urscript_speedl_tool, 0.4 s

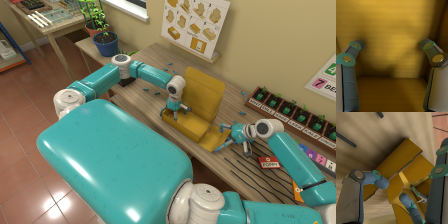R 279 659 375, -41 85 33, -67 -53 53, 29, tips 0 -16 107, 93 0 112, 0 26 111, -96 0 108. L 49 718 546, -1 100 1, 14 1 -99, 119, tips 0 66 123, 65 0 124, 0 -66 123, -67 0 123. Base. Camera 733, 2 79 61, 100 -3 0

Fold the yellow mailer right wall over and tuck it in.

speedl(in_tool([-0.001, 0.155, -0.006, 0.01, 0.00, 0.00]), a=5) # right
rq_move(178) # right
set_thumb([0.000, -0.026, 0.011]) # right
set_index([0.000, 0.000, 0.000]) # right
set_middle([0.000, 0.000, 0.000]) # right
set_ring([0.000, 0.000, 0.000]) # right
speedl(in_tool([0.000, 0.000, 0.000, 0.00, 0.00, 0.00]), a=5) # left
rq_move(19) # left
set_thumb([0.000, 0.000, 0.000]) # left
set_index([0.004, 0.000, -0.001]) # left
set_middle([0.000, -0.001, -0.003]) # left
set_ring([0.000, 0.000, 0.000]) # left
set_base([0.000, 0.000, 0.000])
